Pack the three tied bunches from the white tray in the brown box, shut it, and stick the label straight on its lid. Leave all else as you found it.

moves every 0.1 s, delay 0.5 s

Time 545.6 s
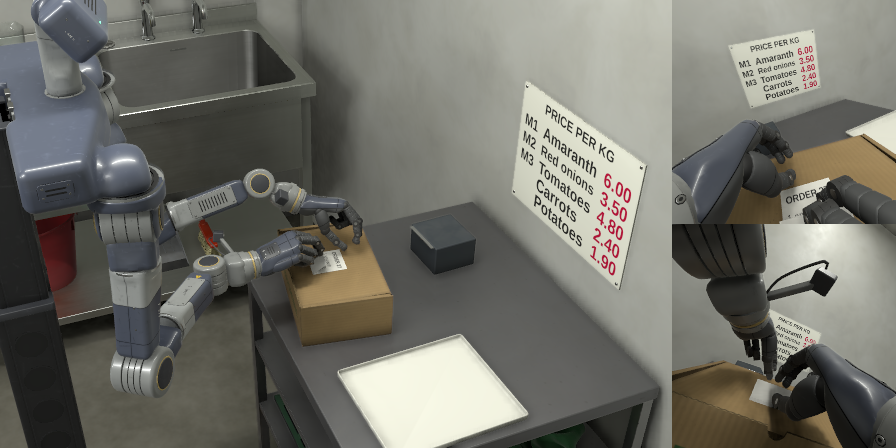C534 R489784647568557545562422505015t515532625i524561625m507561625r490540566l479539560e415775547 L509782658546582466412537469015t515468624i523438625m506439625r490460566l479461559e392773644

R488499498 L498506499
R488498498
R488498497
R489499497 Lt499502501
hold
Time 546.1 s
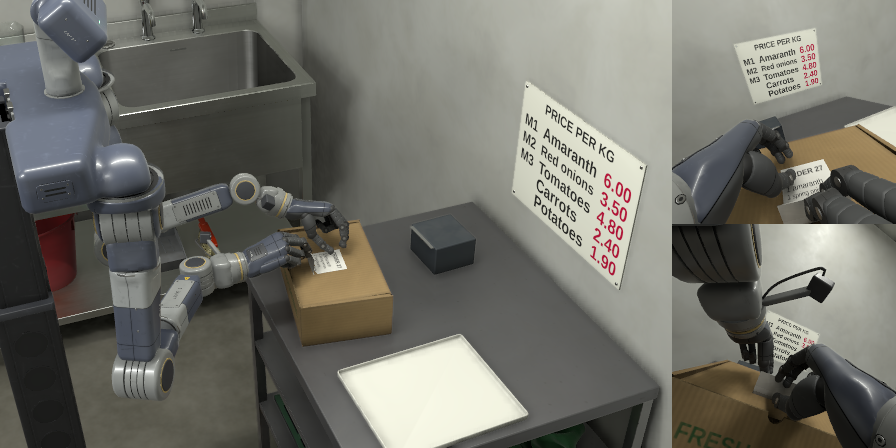C534 R482783646568557545562422505014t515532625i524561625m506561625r490540566l479539560e416774544 L502785658547582468413537467015t515468624i523438625m506439625r490460566l479461559e383776649

R498499500 Lt499503501
R499499500
Lt499504501
R500499500 L500503499
R503497500498497501500 Lt498505501
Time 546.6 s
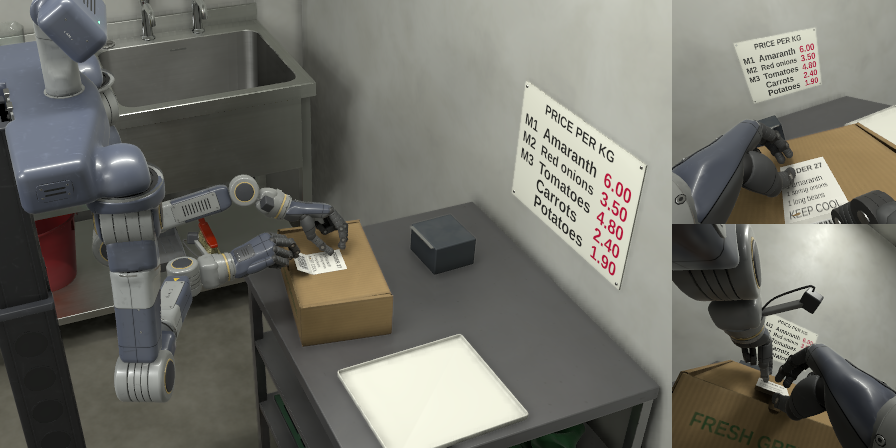C534 R476783645568557545562422505014t515532625i524561625m506561625r490540566l479539560e418774542 L501785658547582467413537467013t516466624i523438625m506439625r490460566l479461559e382776650

R509494500496494504500 L500504499
R520495500495491507500 L500505499
R531496500495490509500
R536497500495490509500 Lt497506502
R538499501496492508500
R534501501497494507500 L500505499t497507502
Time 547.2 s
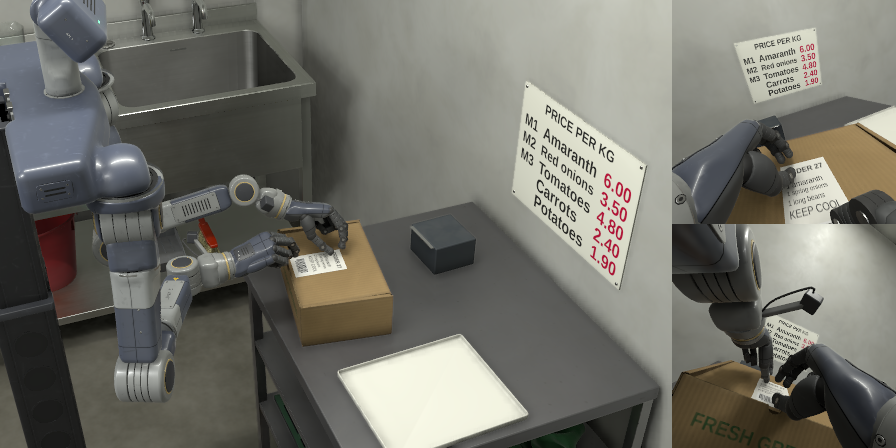C534 R476782645567558546563422507014t515532625i524561625m506561625r490540566l479539560e418774541 L501785658547582467413537467013t516466624i523438625m506439625r490460566l479461559e382776650

R526504501498495505500
R516508500499497503500 Lt497508501
R507511500
R498510500 Lt496509501
R490506499 L500504499
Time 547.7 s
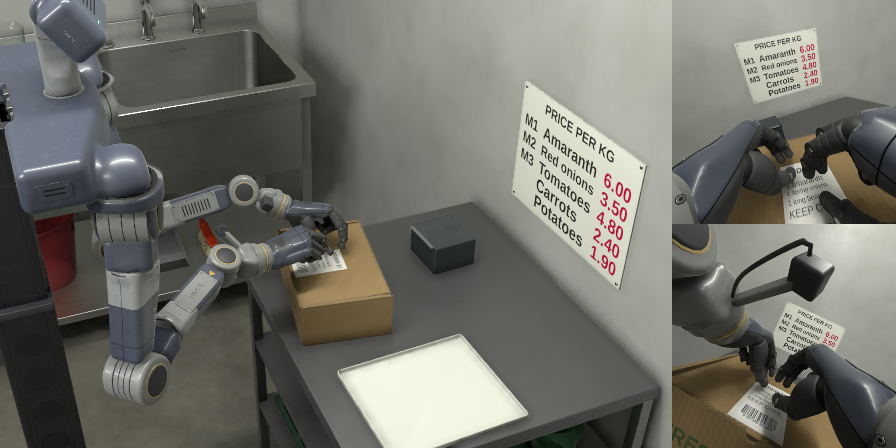C534 R492781645549572549571434525014t515532625i524561625m506561625r490540566l479539560e414774544 L501785658548582467413537467012t516466624i523438625m506439625r490460566l479461559e382776650

R484503498t500498500e504497484
R482502499t500496501 L500503499t496509501
R481502499t500494501
R481502499 Lt497509501
R480502499t499493501
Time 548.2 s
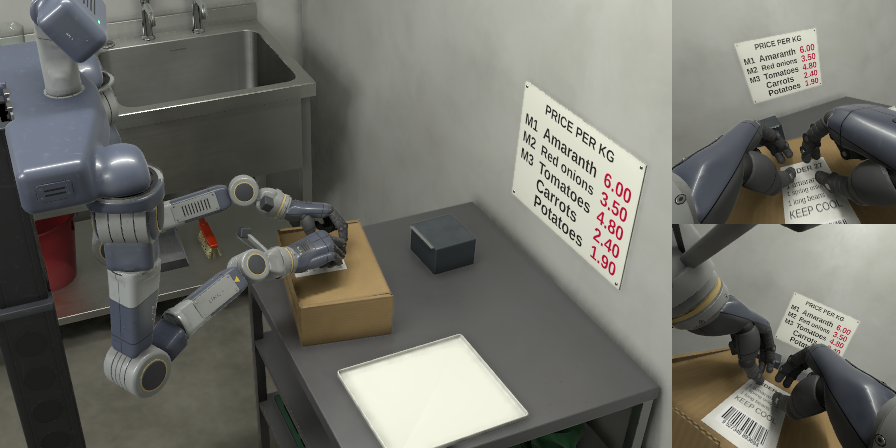C534 R499785646543575550573439529012t515534624i524561625m506561625r490540566l479539560e413775549 L501785658547582467413537467013t516466624i523438625m506439625r490460566l479461559e382776650

R480501499t499492502 Lt497509502
R485501499t499491502
Rt499491502
R497502500t499491502
hold
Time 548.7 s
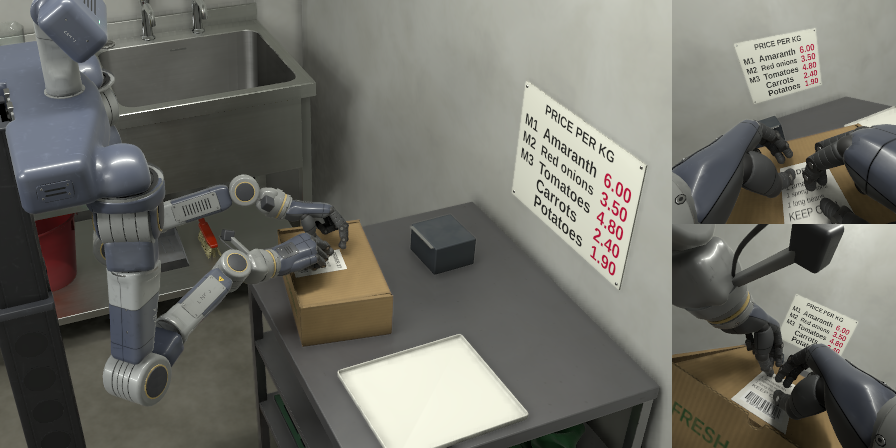C534 R490786645543575550573439529010t516537623i524561625m506561625r490540566l479539560e414774541 L502785658547582467413537467014t515467624i523438625m506439625r490460566l479461559e382776650

R499502500t499490502
R499496500t500486502i500503500m500503500 L499499499t497513501i500498500m500497500
R498486499t500485502 L499490500
R498477491t500483501i500506500m500506500 L495481508t498516501i500494500m500494500
R499474478t500497499 L489476522t501504500
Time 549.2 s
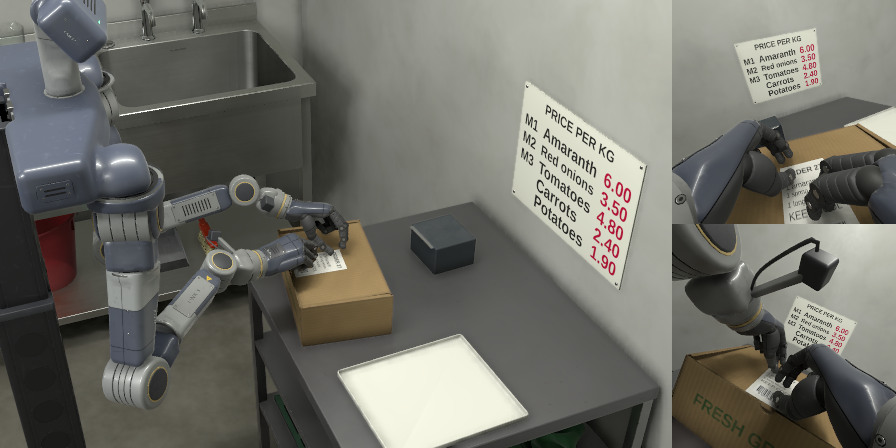C534 R484786645543575550573439529011t515535624i524561625m506561625r490540566l479539560e415773538 L502785658548582467413537467014t515467624i523438625m506439625r490460566l479461559e382776650

R499476467i500506500m500506500e502487469 L484476532t502499499i500494500m500494500
R500479462t500505499e502482463 L482478537t503495499
R501483465t500501500i500505500m500505500 L483481535t502498499i500496500m500496500
R501487471 L487485529e516497496
R500492482 L491491519m500498500
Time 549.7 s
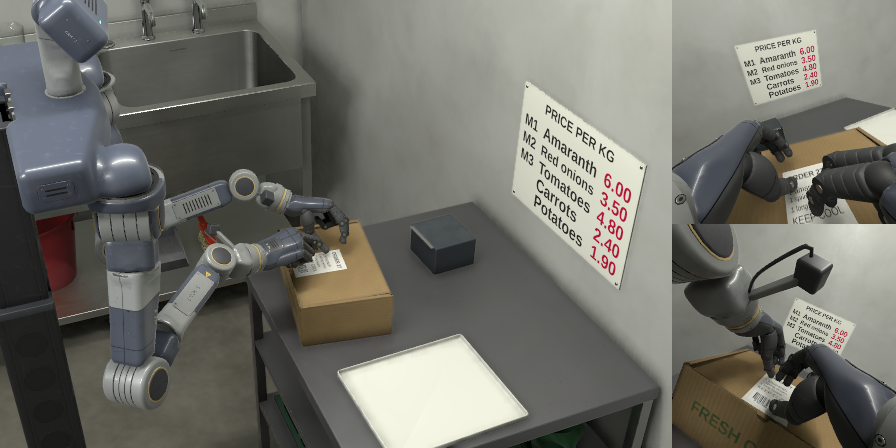C534 R483781643543575550574439529029t515521626i524564625m506564625r490540566l479539560e415772537 L501781659547582468413537467029t512480625i523436625m506435625r490460566l479461559e383776649

R500496493 L496496508
R499499499 L498499502
hold
R499500500
R501502504t500504499i500499500m500499500
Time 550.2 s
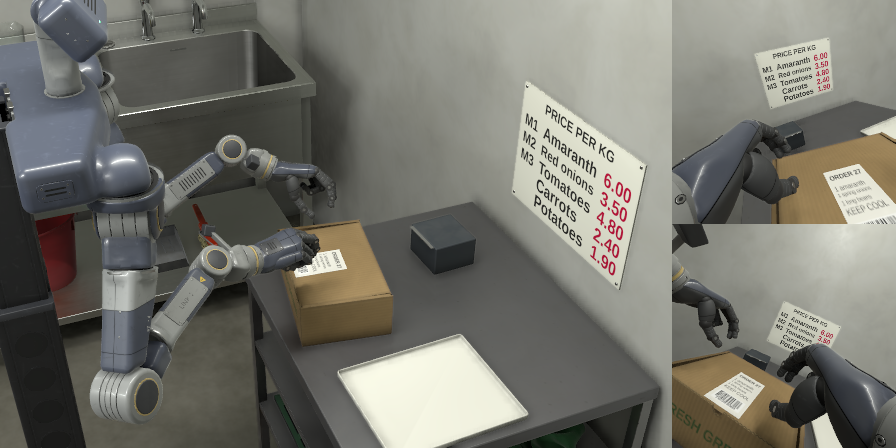C534 R484770625543575550574439529036t515521625i524572625m506572625r490540566l479539560e414764520 L493770677547582468413537467035t515479624i524429625m506429625r490460566l479461559e389774649

R505506513t501509498i500497499m500497499r500500498l500501498
R508510521t500502500i500501500m500499500r499500500l500501500
R509512525t500504500i500499500m500498500r500500499l500500499
R509513526t499499501i500499501m500498501r500500501l500500501
R509513526t500502500i500496500m500495500
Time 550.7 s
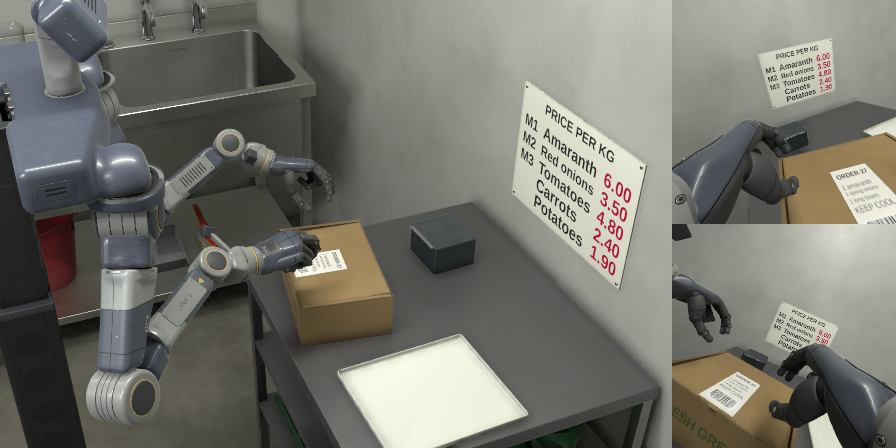C534 R484769623543575550574439529037t515521625i524573625m506573625r490540566l479539560e414762518 L492769679547582468413537467036t515479624i524428625m506428625r490460566l479461559e390774648

R509512526t500503500i500496500m500495500
R510512526i500495500m500495500
R508513522t500503500i500496500m500496500
R505513514i500496500
R502513506t500503499i500499499m500498499r500500499
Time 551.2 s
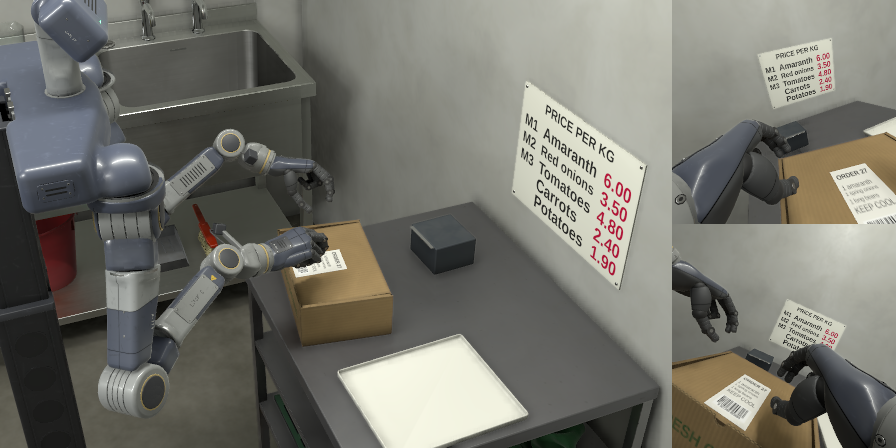C534 R489775634543576550574439529029t515527624i524571625m506570625r490540566l479539559e415770531 L492769679547582468413537467036t515479624i524428625m506428625r490460566l479461559e390774648

R500514501t500501500i500498500m501500500r500499500
R499511500t500503499m500498499r500500499
Rt500505499i500496500m500496499r500500497l500500498
Rt500507498i499495498m500494498l501500497
Rt499494502i500501500m500502501r500500501l500499500
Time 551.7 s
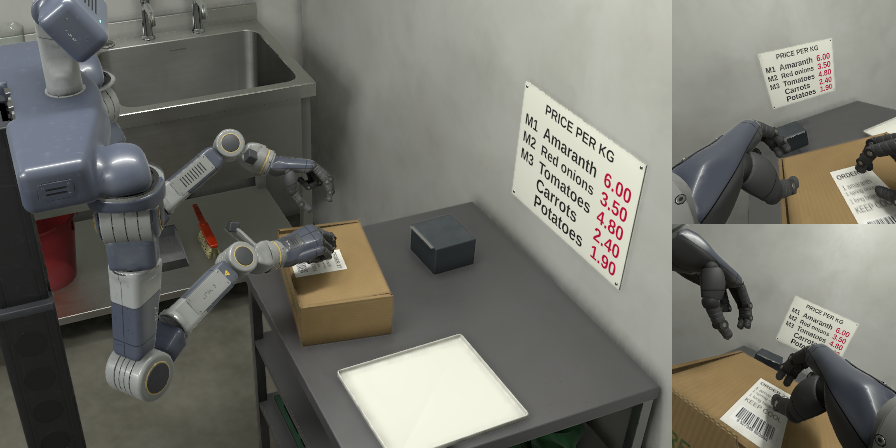C534 R494782647543576550574439529019t515530624i524565625m506563625r490540566l479539560e414775546 L492769679547582468413537467036t515479624i524428625m506428625r490460566l479461559e390774648

Rt498490503i500502501r500500502l500500501
Rt498487504l500500502
R499501499t498486503r500500501
R496498498t498485503
R491492497t498484503
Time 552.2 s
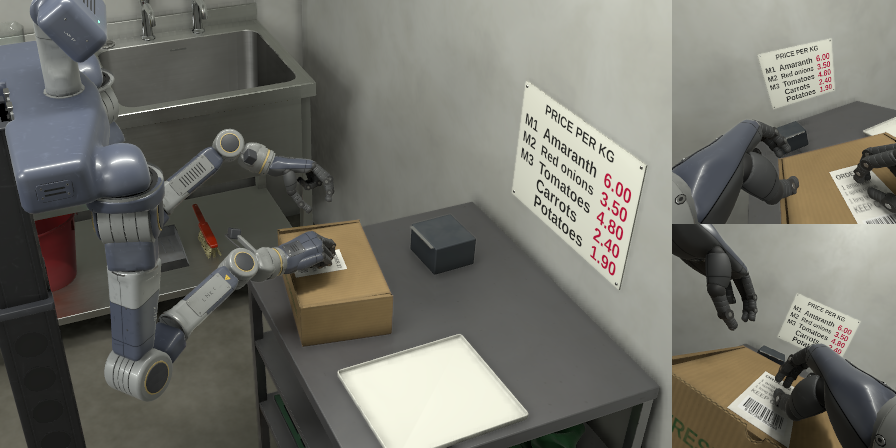C534 R494787647543575550574439529006t516539622i523560625m506559624r490540564l479540558e414775546 L492769679547582468413537467036t515479624i524428625m506428625r490460566l479461559e390774648

R484491497t498486503
R477496496t499491502e507496482
R479504496
R488512497t500498500
R495514499t500497500
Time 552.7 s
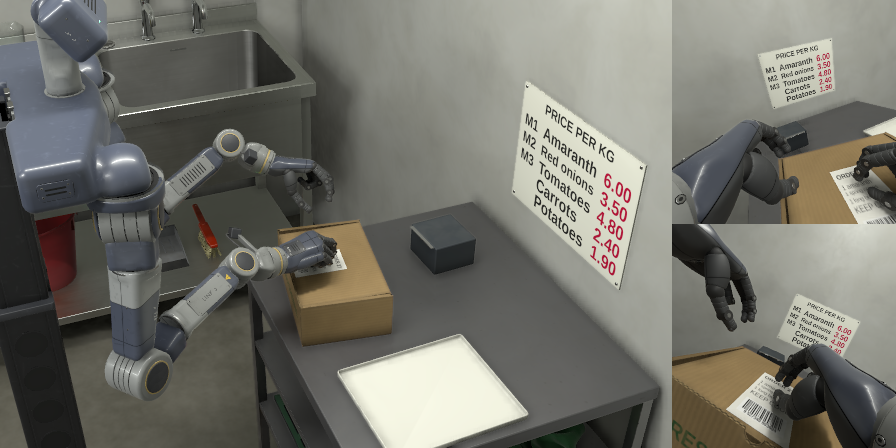C534 R494786647543575550573439529013t516535623i523563626m506563625r490540566l479539559e414775546 L492769679547582468413537467036t515479624i524428625m506428625r490460566l479461559e390774648

R499511500t500494501
Rt500490502
hold
Rt500487503
Rt499485503
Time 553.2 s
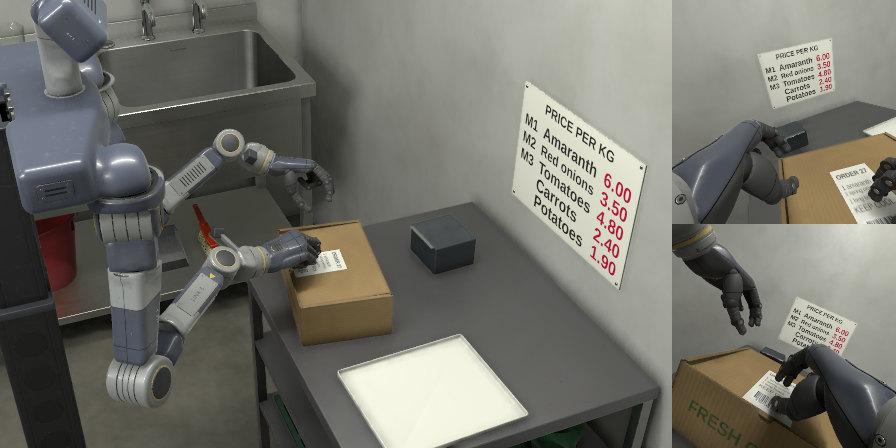C534 R485784646543575550573438529019t514528625i523563626m506563625r490540566l479539560e416773539 L492769679547582468413537467036t515479624i524428625m506428625r490460566l479461559e390774648

Rt499484503
R501500500t498481503i500502500m500501500
R500489500t498480503
R498479492t498476502i500505500m500505500
R497473479t498483500
